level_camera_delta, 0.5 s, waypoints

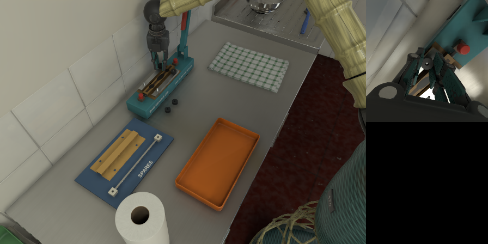R -100 739 905, 0 100 0, 99 0 -12, 21. Base. Camera 832, -1 78 62, 100 1 0

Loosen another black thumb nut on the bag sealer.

R500500500500582500514
